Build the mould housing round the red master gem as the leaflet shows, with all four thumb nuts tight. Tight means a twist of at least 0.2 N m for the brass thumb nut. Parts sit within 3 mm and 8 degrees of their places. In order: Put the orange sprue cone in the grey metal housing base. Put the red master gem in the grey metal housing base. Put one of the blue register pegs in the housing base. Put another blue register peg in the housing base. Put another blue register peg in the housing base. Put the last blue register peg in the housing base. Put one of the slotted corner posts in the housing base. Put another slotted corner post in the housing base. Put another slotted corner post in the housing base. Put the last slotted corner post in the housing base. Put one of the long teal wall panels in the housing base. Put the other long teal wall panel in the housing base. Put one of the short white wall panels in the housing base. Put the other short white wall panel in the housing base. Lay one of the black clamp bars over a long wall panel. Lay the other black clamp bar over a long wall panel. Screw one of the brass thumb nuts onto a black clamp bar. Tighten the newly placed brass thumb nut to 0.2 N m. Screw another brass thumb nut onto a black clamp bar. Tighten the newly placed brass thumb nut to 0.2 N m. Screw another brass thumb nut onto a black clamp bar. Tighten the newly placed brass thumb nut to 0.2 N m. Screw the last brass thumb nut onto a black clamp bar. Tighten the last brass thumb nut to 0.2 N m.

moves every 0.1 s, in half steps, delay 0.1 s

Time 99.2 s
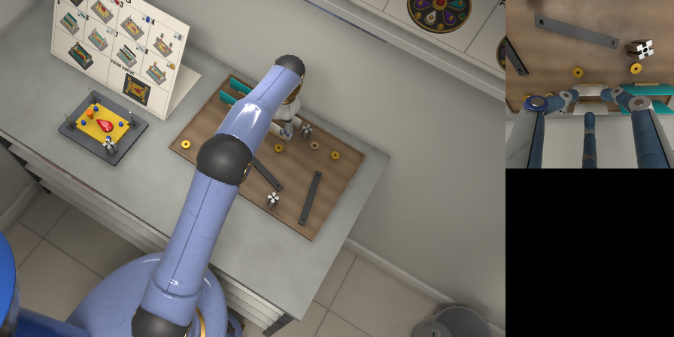C565 R543779413503600504457498590039t500472646i524513647m476514647e505690342

R577506509502502500500
R557508508
R533516507
R518524505502500498500
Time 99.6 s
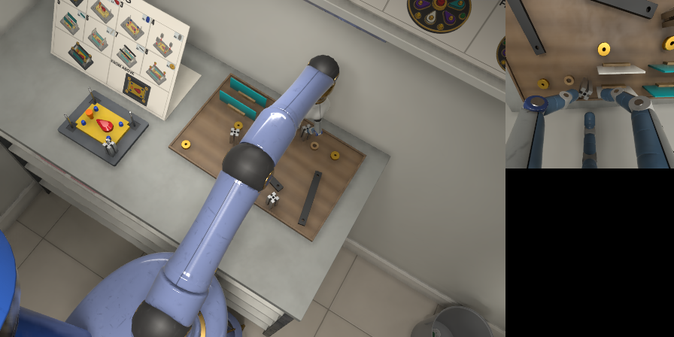C565 R560780415503600505458497591039t500472646i524513647m476514647e515702345

R508516501
R502504500
hold
hold
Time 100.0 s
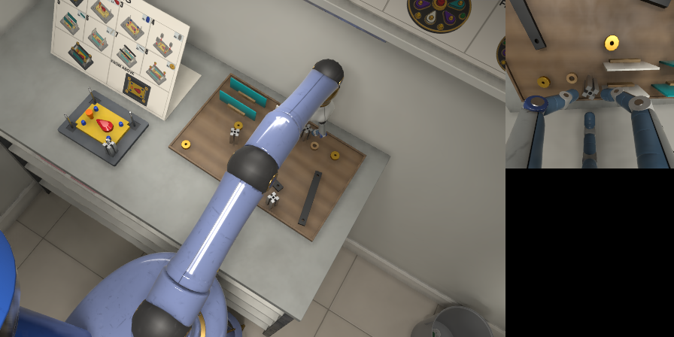C565 R563783416503600506458496591039t500472646i524513647m476514647e517705346

R498512502
R496524501498500500500
R498526502
R500526500
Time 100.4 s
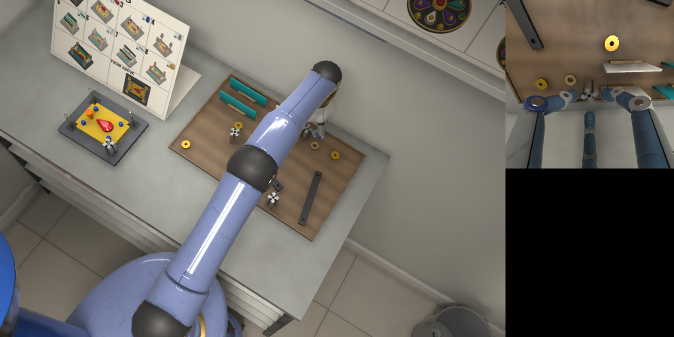C565 R563786416504600505458497591039t500472646i524513647m476514647e517706346

R500522500
R498520500
R498512500
R500504500
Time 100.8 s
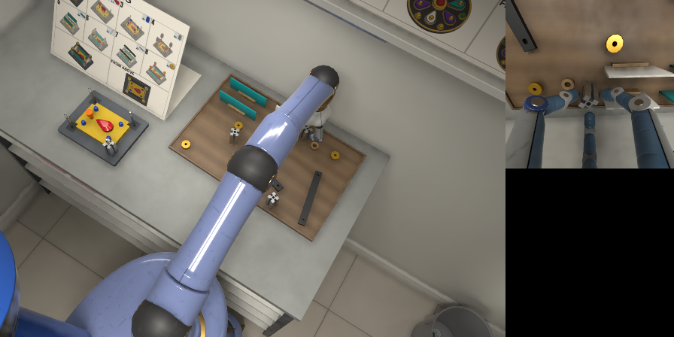C565 R563791416504600505458497591039t500472646i524513647m476514647e517709347

hold
hold
Rt500504500i495497500m505497500
hold
Rt500504501i495497500m505497500
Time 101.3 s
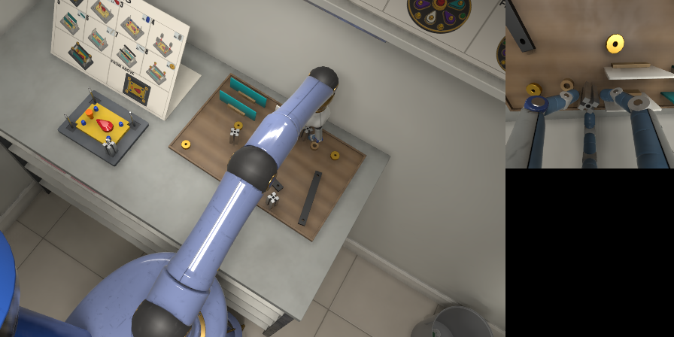C565 R563792416504600505458497591037t500473646i523513647m477513647e517709347

Rt500504500i495497499m505497499
Rt500505500i495497500m505497500
Rt500506500i499500500m501500500
Rt500503499i495498498m505498498
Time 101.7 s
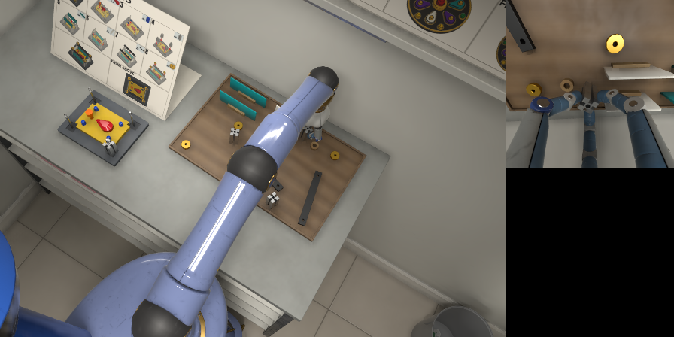C565 R563792416504600505458497591026t500479647i519510648m482510647e517709347

R500498500t500507496i488494494m511494494
R500482500t500511494i482490490m517490490
R500464500t500512494i482490490m517490490
R500454498502500500500t500511495m517492491
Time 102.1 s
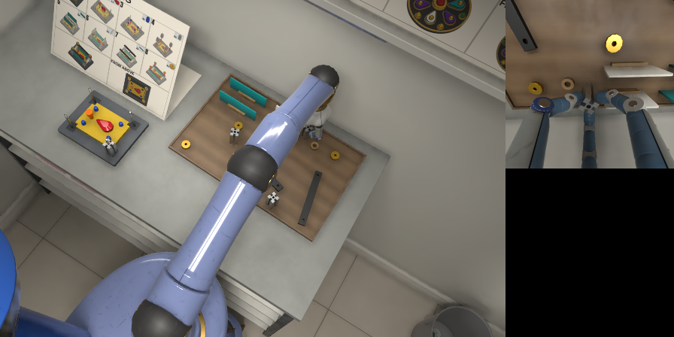C565 R563789416504600505458497591023t500481646i517509646m483509646e517708347

R498450500i483492491
R494448499
R490450501500498500500
R476460500498496500500
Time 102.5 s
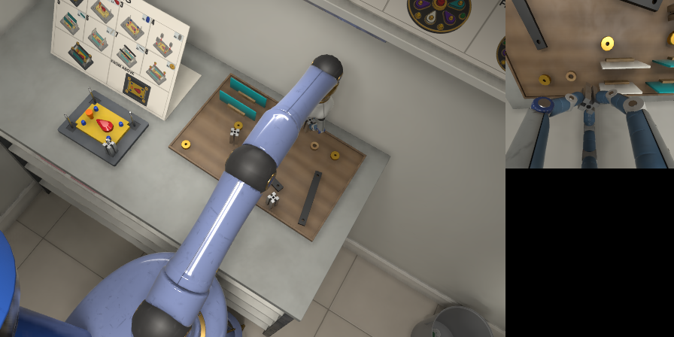C565 R562778416504600506458496591023t500481646i517509646m483509646e516703345

R458470500496494501500
R441480501498494502500
R427488501498492500500
R411492501498490500500e446456494
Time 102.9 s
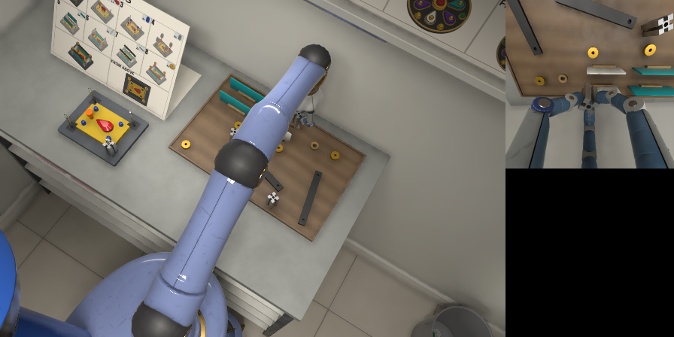C565 R551773417503600505454497589023t500481646i517509646m483509646e511697344

R401492502498488502500
R397492501498486502500
R397492501498486500500
R397492501498484500500i482492491m517493492
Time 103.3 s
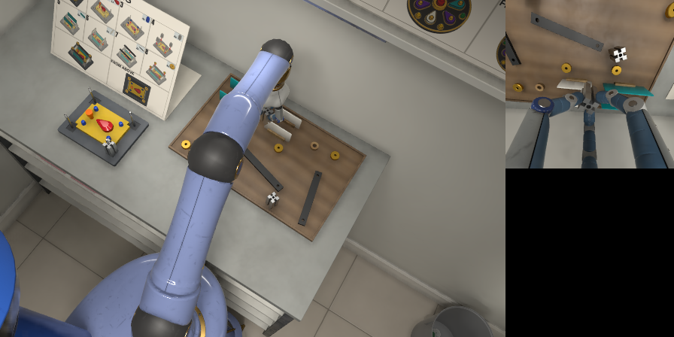C565 R532771417503600504447498585023t500481646i517509646m483509646e500687343

R397492501498484502500
R395492501498484502500
R395492501498484502500
R397492501498484502500
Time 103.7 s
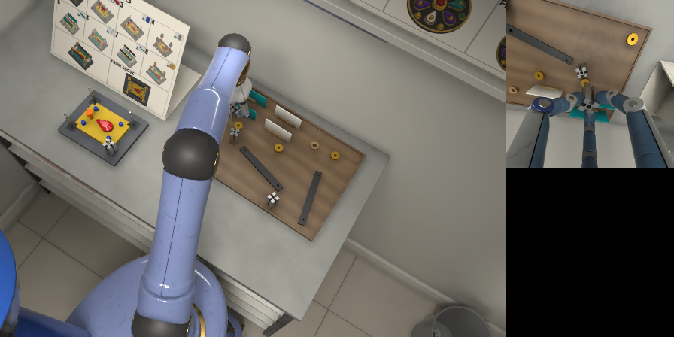C565 R509770418502600503437499578023t500481646i517509646m483509646e489682341

R397494501498482502500
R397492501498482502500
R397492501498484502500i482493491m518494492
R397492501498486502500
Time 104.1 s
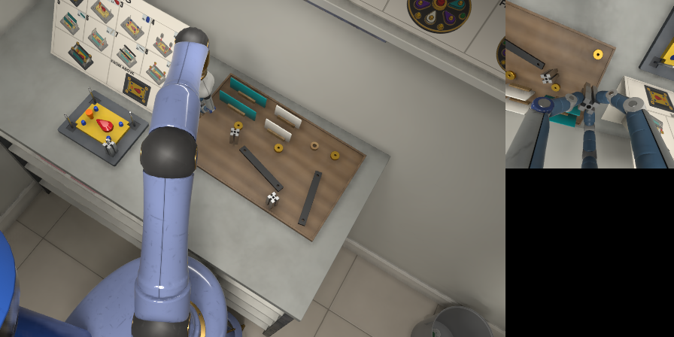C565 R483768419501600502426500567023t500481646i517509646m483509646e481680340

R397494501498486502500
R397494501498486502500
R399492501500486502500
R405492502500488502500
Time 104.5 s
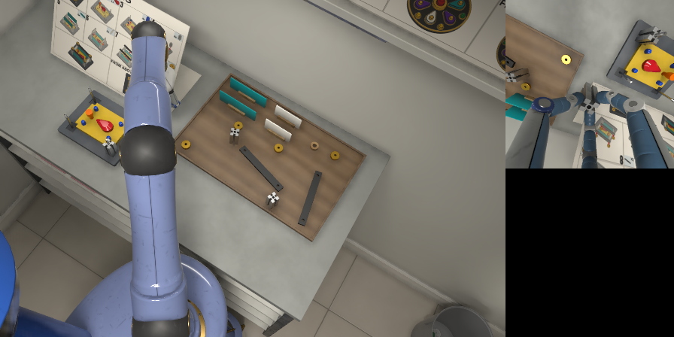C565 R463767419501600501420500560023t500481646i517510646m483510646e472681341

R413494501498492500500
R429500500498494500500
R449506501500494502500
R469516502
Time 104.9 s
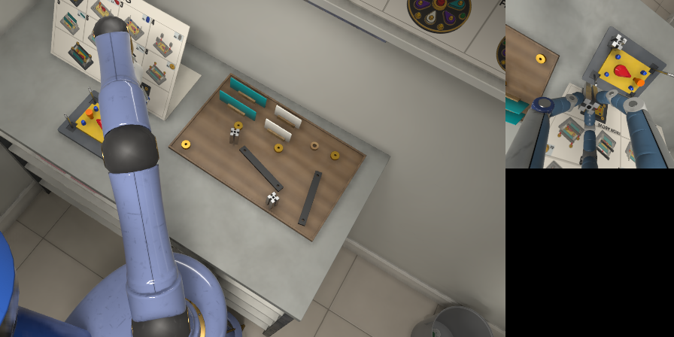C565 R443766420501600499416501554023t500482646i517510646m483510646e464685344

R484524500
R494516499
hold
Rt500509496i481493490m519494491
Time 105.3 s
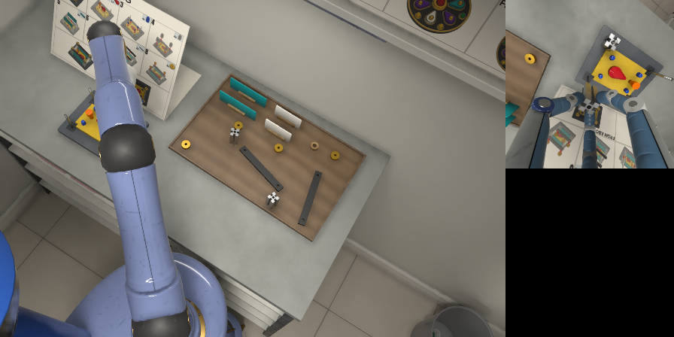C565 R440770420500600500415500553023t500482646i517510646m483510646e462687345

hold
R500500500502500500500
R504504499508500501500
R507506497512500504500
R505508495e500484488
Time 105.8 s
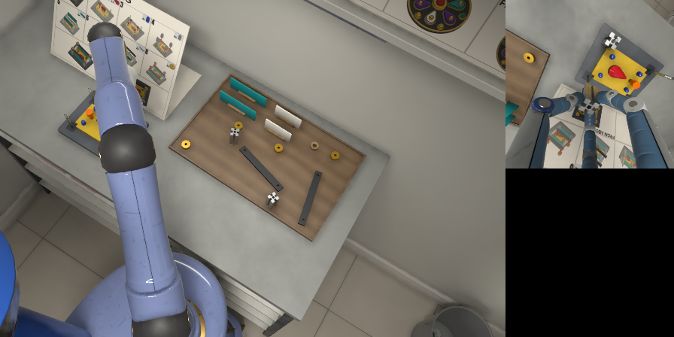C565 R440770420500600502415498553023t500481646i517510646m483510646e462685344

R502510498
R500516500
R502520500
R500534498
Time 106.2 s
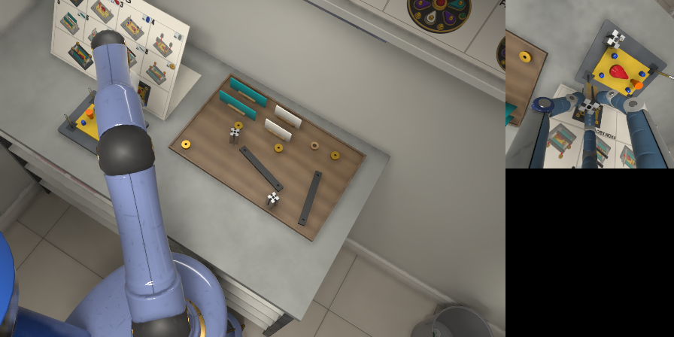C565 R440773420498600505415496553023t500481646i517510646m483510646e462684342

R500548500
R500552500
R500548500
R500536500
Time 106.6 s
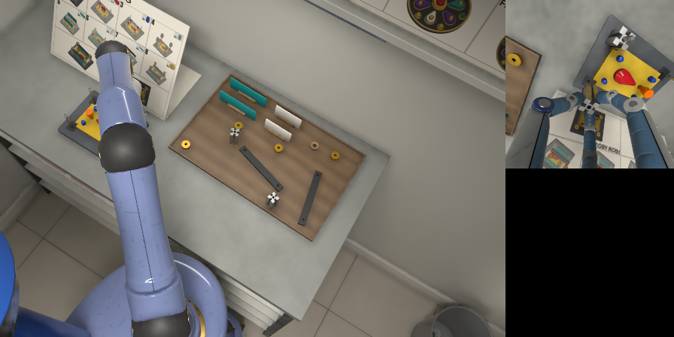C565 R441783420498600505415496553023t500481646i517510646m483510646e462687345

R500526500
R500520500
R500518498
R500512498
